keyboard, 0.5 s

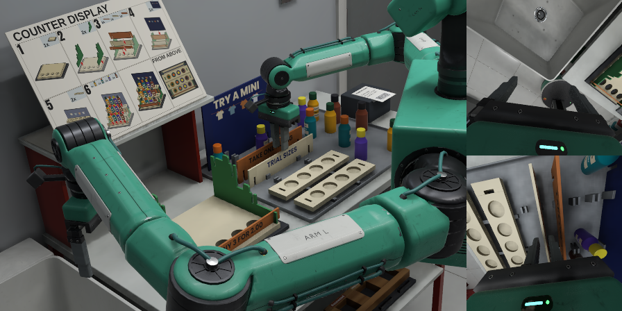R 61 856 1681, 0 100 0, -72 0 69, 20. L -283 679 980, 0 100 0, 32 0 95, 110. Base. Camera 939, -4 46 89, 100 8 0

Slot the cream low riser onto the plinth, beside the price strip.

R> a1 f29 s1
